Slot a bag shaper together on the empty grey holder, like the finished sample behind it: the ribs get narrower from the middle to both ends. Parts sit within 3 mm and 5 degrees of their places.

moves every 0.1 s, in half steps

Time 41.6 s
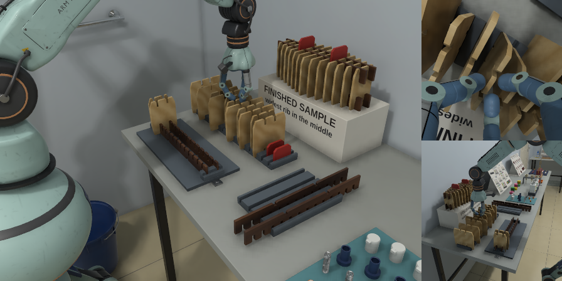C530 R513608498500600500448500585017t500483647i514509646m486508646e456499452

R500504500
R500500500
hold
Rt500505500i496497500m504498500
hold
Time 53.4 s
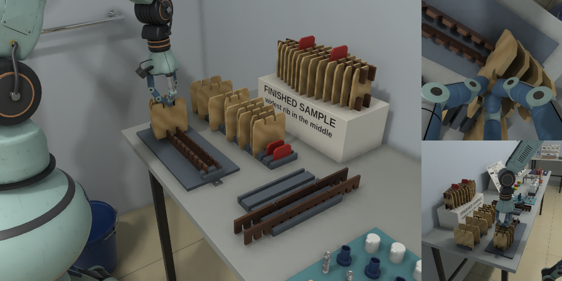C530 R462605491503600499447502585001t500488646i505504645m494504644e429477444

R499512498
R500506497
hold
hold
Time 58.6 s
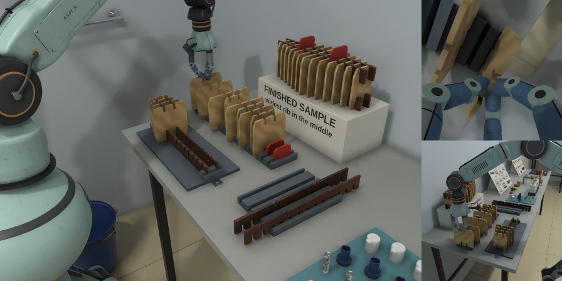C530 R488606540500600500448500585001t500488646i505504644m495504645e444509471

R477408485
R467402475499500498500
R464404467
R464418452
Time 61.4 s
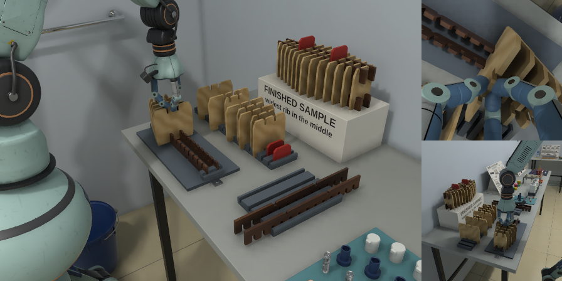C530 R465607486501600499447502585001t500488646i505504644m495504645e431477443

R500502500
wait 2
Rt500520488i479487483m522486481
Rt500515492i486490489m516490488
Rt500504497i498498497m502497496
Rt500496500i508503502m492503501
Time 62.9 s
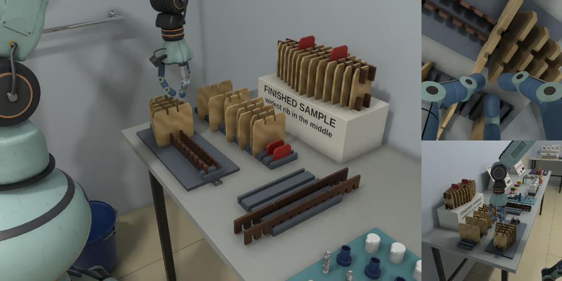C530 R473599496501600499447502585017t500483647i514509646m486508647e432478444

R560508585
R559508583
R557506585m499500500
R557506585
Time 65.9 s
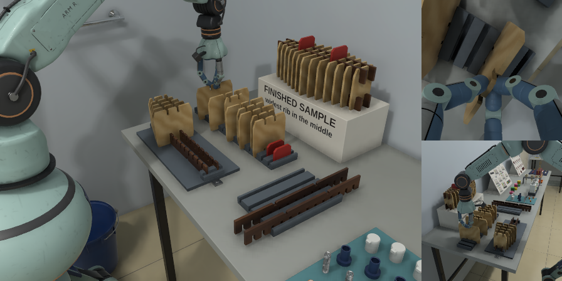C530 R495609528500600501448500585002t500488647i507505645m495505646e448506466

R500484500m522484481
R499456498
R491428494m523485481
R478410487
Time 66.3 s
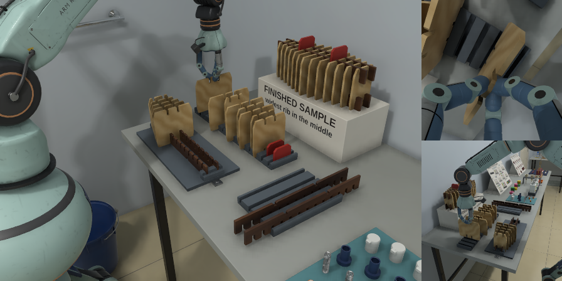C530 R494600528500600501448499585001t500489646i506505645m495505646e446501464

R467406479499500498500
R464408474
R463418460
R462436438498500501500
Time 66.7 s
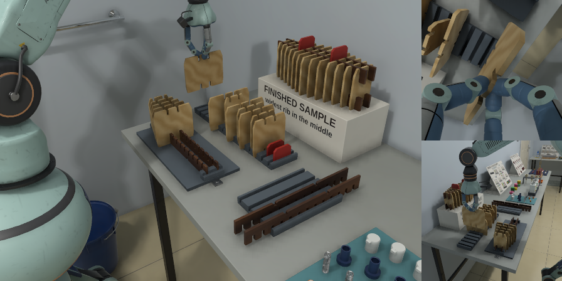C530 R487580521502600501448500585001t500489646i506505645m495505646e438487455

R464460420
R464482407497500500500
R468496402
R468500402
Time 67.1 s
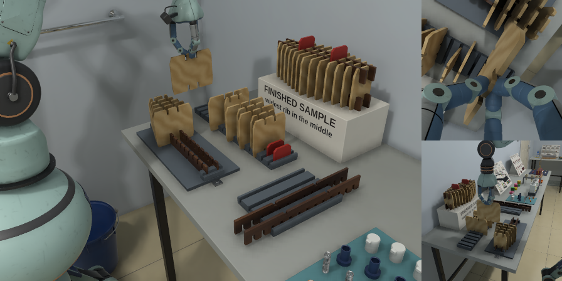C530 R480575505502600500448501585001t500489646i506505645m495505646e429475440

R467512405496500501500
R467532415
R471558434
R475580459
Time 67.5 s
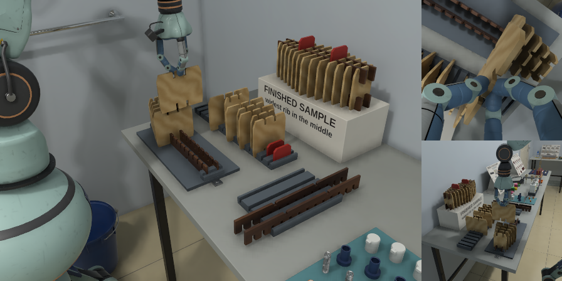C530 R473580485502600499448502585001t500489646i506505645m495505646e424469431

R480582480
R486566491
R492540496
R496516498
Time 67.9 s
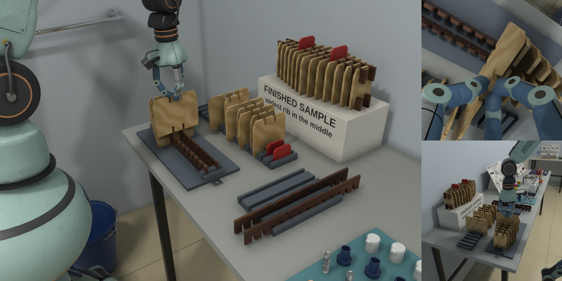C530 R469597481502600498448503585001t500489646i506505645m495505646e427472436

hold
R500500500
hold
R500508500
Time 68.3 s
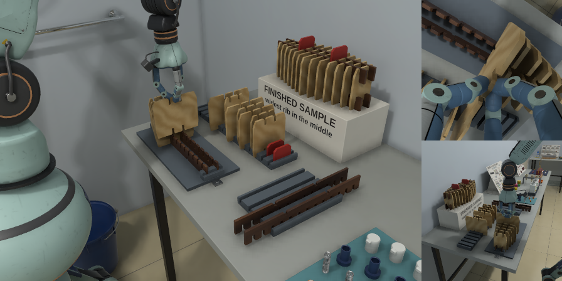C530 R469597481502600498448503585001t500489646i506505645m495505646e428472436

R500520500
R500528500
R500528500
R499526498
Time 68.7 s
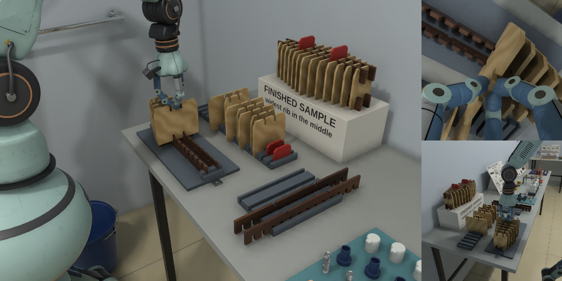C530 R468603481502600498448503585001t500489646i506505645m495505646e430474439

R500522500
R500518500
R502514499503500500500
R502508499
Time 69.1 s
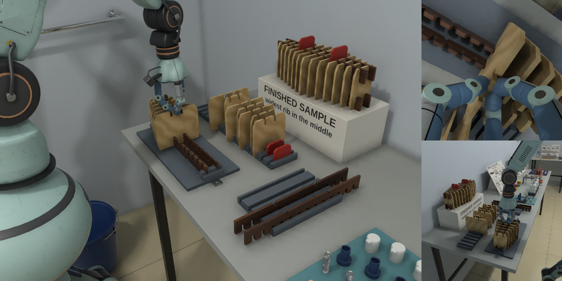C530 R469607481502600499448502585001t500489646i506505645m495505646e432476441

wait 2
R500500500
hold
Rt500511494i488492492m512492491
R500500500t500501500i499500500m501500500
Rt500498500i502501500m498501500
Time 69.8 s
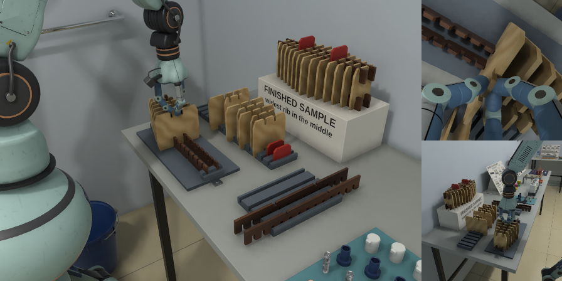C530 R469607481502600499448501585003t500488647i506505645m495505646e432476441

Rt500496500i503502500m497502500
Rt500496499i504502499m497502499
hold
Rt500500499i503501500m495502500
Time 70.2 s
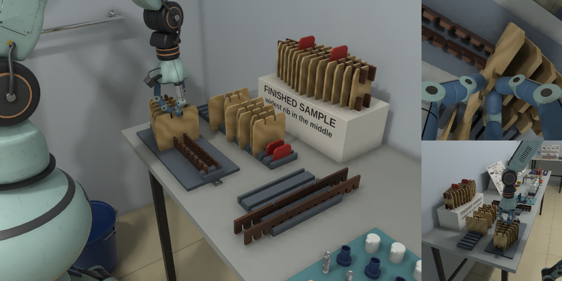C530 R469607481502600499448501585010t500484647i510507645m492507646e432476441

Rt500501500i503500501m495501501
R501486502
R501460502i502500502m497500501
R518454514i502501501
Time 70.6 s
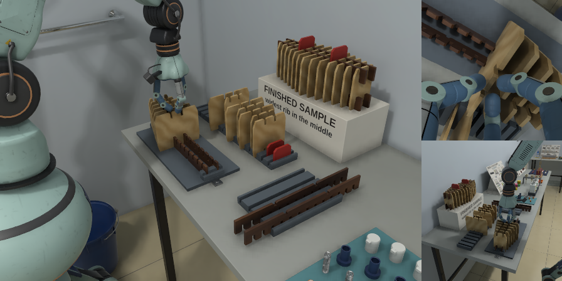C530 R469603481502600499448501585015t500484646i513508646m487508646e430474439

R547472537t500499500
R570492555
R578504562501500502500
R575506562
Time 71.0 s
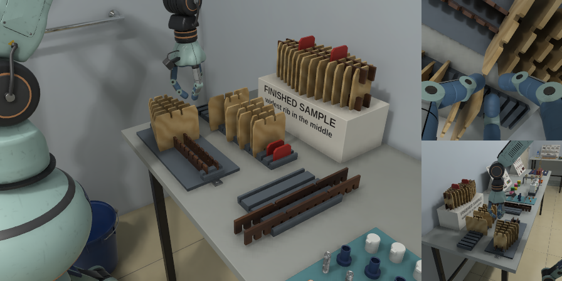C530 R482600491501600499448501585017t500483646i514508647m486508647e437480444

R575506559
R578506562
R578508562
R566508553
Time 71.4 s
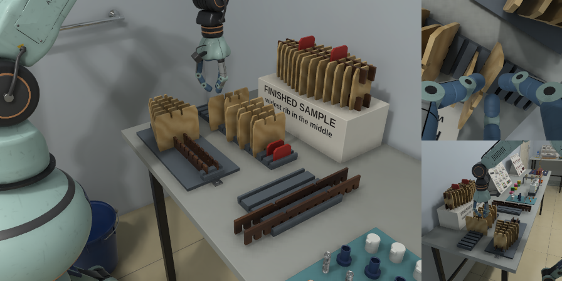C530 R499601504501600499448501585017t500483646i514509647m486508647e447491453

R550506541503500500500
R531502525
hold
hold
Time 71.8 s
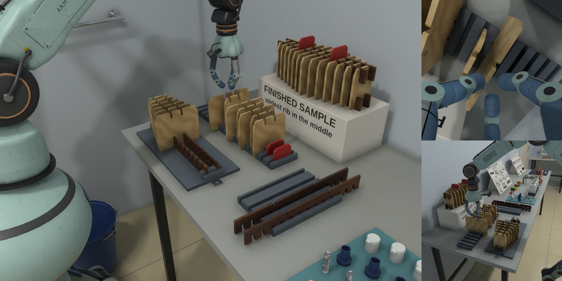C530 R506602510500600500448500585017t500483646i514509647m486508647e451498456

hold
R500500500
R500502500
R500514500
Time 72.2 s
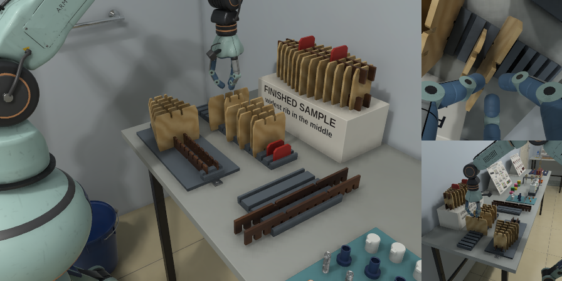C530 R506602510500600501448500585017t500483646i514509647m486508647e451498456

R500526500
R501532502
R500528500
R500516500
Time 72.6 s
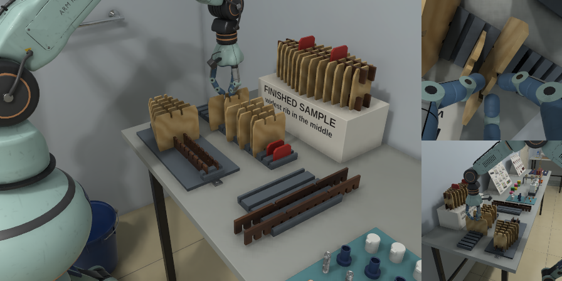C530 R506608510500600501448500585017t500483646i514509647m486508647e453501457

hold
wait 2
Rt500505500i496497500m504497500
hold
Rt500505500i496497500m505497500
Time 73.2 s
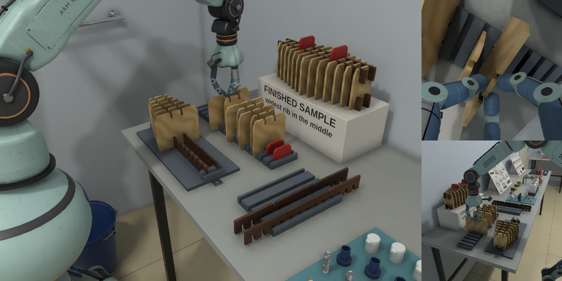C530 R506608510500600501448500585012t500486647i512507647m488507647e453501458

Rt500499500i495497500m505497500
Rt500499500i500500499m505497500
Ri501500499m506496499
Rt500506498i494496497m506496496
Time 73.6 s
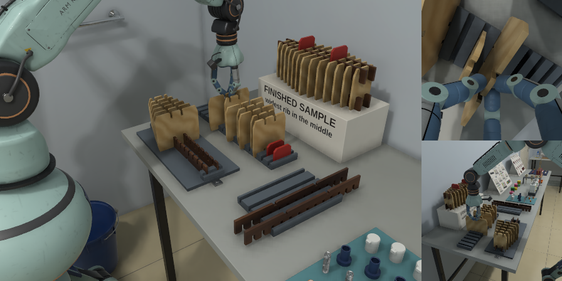C530 R506608510500600501448500585008t500485647i510506646m493505648e453501458

Rt500514493i484490491m515491489
Rt500521488i476486483m521486481
Rt500522487i476486481m522485481
R499482498m522486481
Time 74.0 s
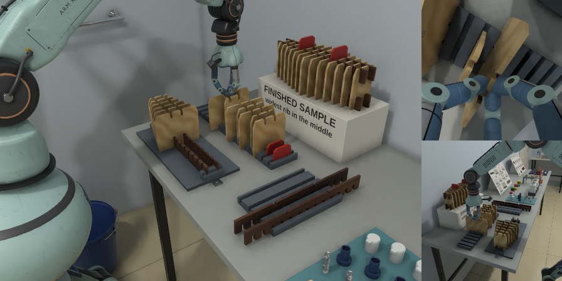C530 R506609510500600501448500585001t500488646i506504645m496504645e453501458

R496452498
R488424494
R477408485499500498500
R466404478
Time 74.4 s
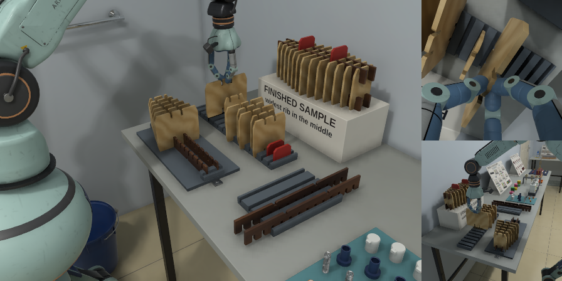C530 R504597509501600501448500585001t500488646i506504645m496504645e448492453

R460404472
R453418460
R445442441496498501500
R436466426
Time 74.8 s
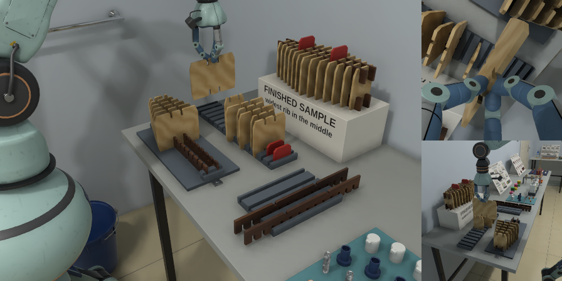C530 R493577499502600500447501585001t500488646i506504645m496504645e436479443

R431486416
R434508417
R436528423497500500500
R447554437
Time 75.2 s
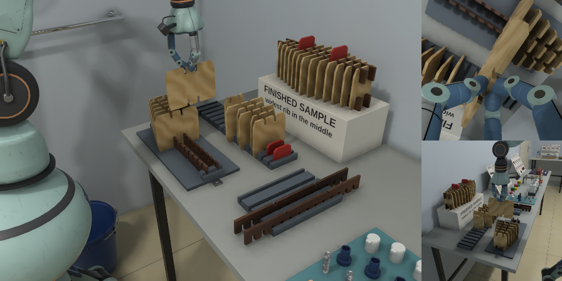C530 R479578482502600499447502585001t500488646i506504645m496504645e425469430

R460580460
R475584479
R483572487
R490544493
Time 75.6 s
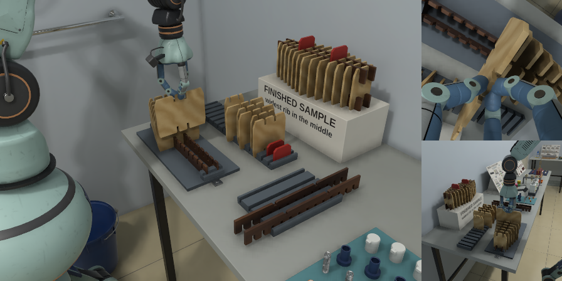C530 R472595476502600498447503585001t500488646i506504645m496504645e427471433

R495520496
hold
hold
hold
R500512503501502502500
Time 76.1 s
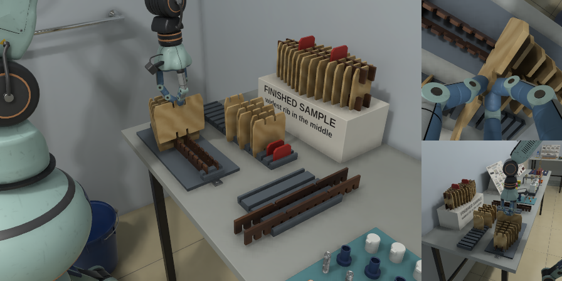C530 R472597475502600498447503585001t500488646i506504645m496504645e428472434

R500526503
R501530502
R501526502
R500524500
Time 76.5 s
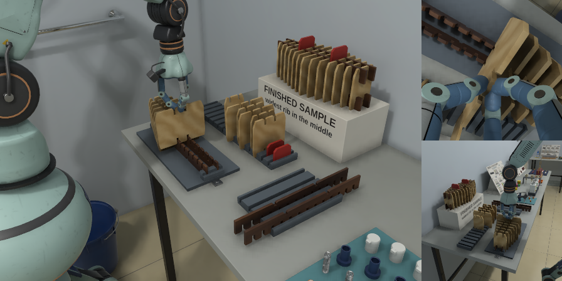C530 R472603476501600499448502585001t500488646i506504645m496504645e431474437

R499522498
R500516500
R502510499501500502500
R500506497
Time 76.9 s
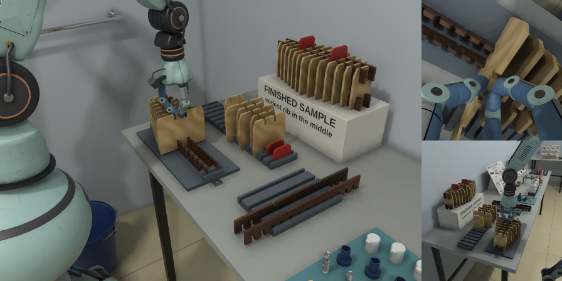C530 R472607476501600499448501585001t500488646i506504645m496504645e433476439

hold
R500500500
hold
Rt500516491i482489487m517489486
Rt500505497i494496496m506496496
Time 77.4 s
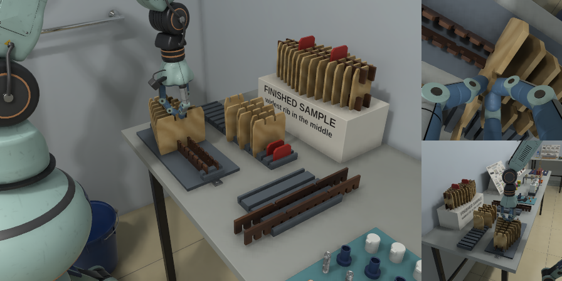C530 R472607476501600499448501585001t500488646i506504645m495504645e434476439

Rt500499500i501500500m499500500
Rt500497500i503502500m498501500
Rt500497500i503502500m497502500
hold
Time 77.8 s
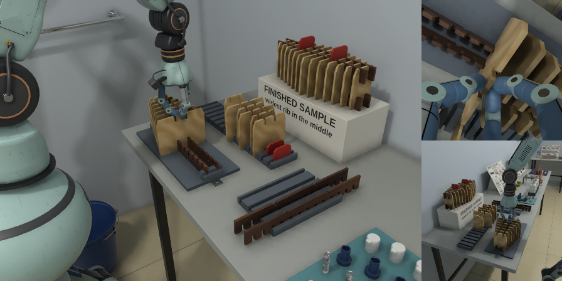C530 R472607476501600499448501585009t500483647i509506645m492506646e434476439

hold
Rt500501500i503501501m495502501
R500496500t500501500i504502501m495502501
R501474502m495502500
R508452504m497501500
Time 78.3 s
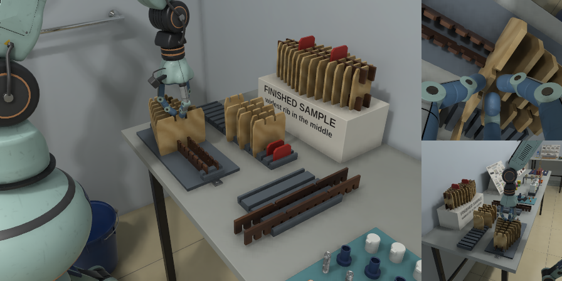C530 R472605476501600499448501585014t500484647i513508646m488508646e432475438

R538462514
R573482526t500499500i501500500
R592500534
R594506537
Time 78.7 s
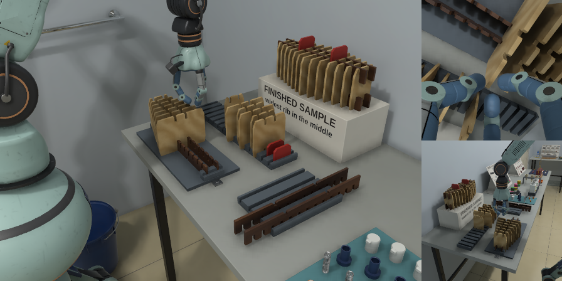C530 R486599481500600499448501585017t500483647i514508646m486508646e437478439

R590508535502500499500
R592506534
R591506533
R588508532502498499500
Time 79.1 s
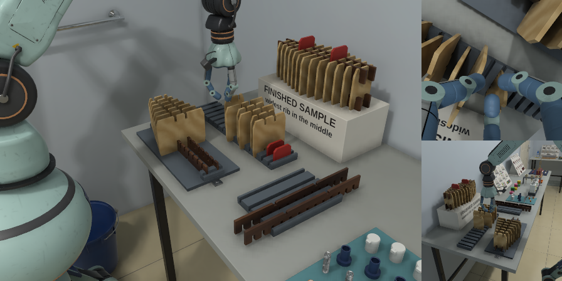C530 R506601488500600499448501585017t500483647i514508646m486508646e449488445

R571508525
R550504518
R525500511
R507500502
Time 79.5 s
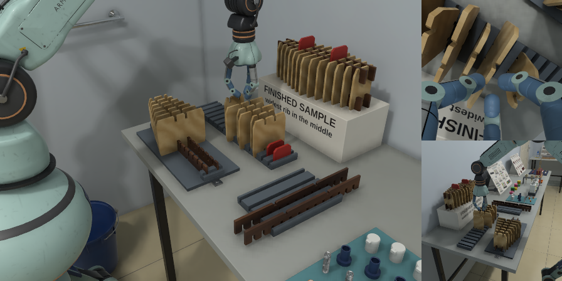C530 R517602492500600500447500585017t500483647i514508646m486508646e456496448

R500500500
hold
R500502500
R500514500
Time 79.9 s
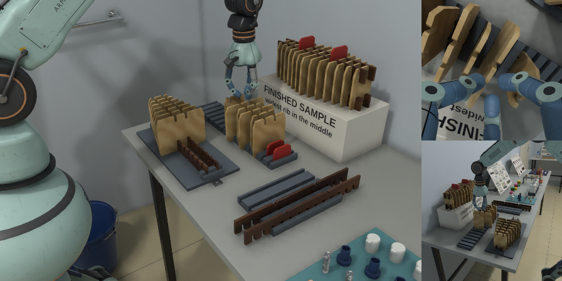C530 R517602492501600500447500585017t500483647i514508646m486508646e456496448

R498526501
R498532501
R500528500
R500516500
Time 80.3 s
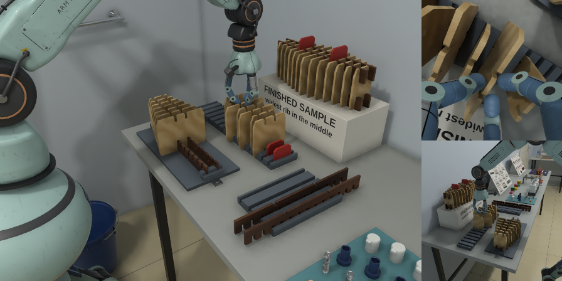C530 R517608492500600500447500585017t500483647i514508646m486508646e457498449

hold
hold
Rt500505500i496498500m504498500
hold
Rt500505500i496498500m504497500
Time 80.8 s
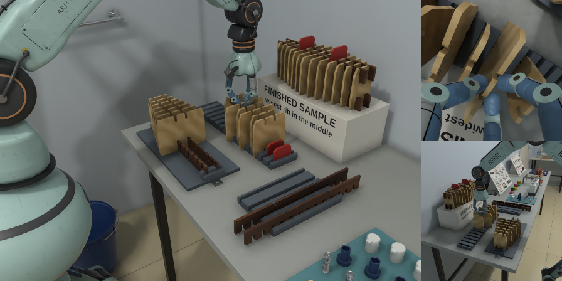C530 R517608492501600500447500585011t500486647i512507646m488507647e457499449

Rt500501500i496497500m504497500
Ri501500500m504497500
Rm505497500
Rt500500499m505496499
